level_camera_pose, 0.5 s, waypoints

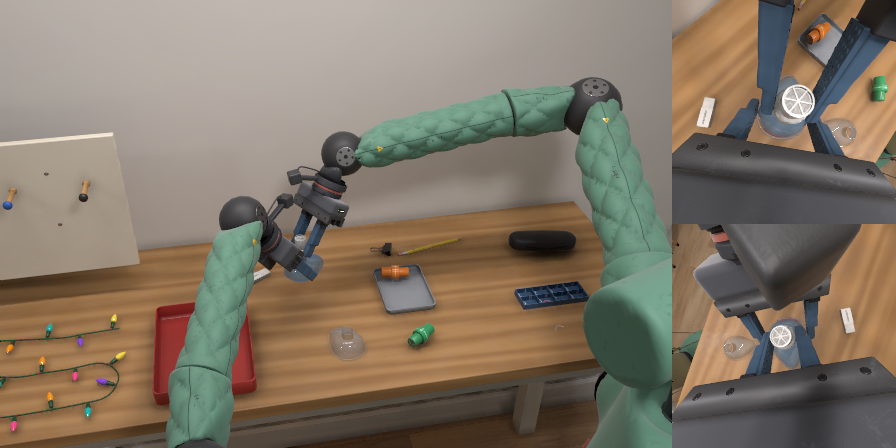R -81 868 1198, -41 84 -35, -65 0 76, 30. L -88 911 1192, 45 81 38, 64 0 -77, 68. Camera 1029, -1 56 83, 100 1 0
R480717549459584465435500576030 L478728548545581538564500423068

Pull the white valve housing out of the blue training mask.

R480710549458584465436499577018 L478728548545581538564500423052
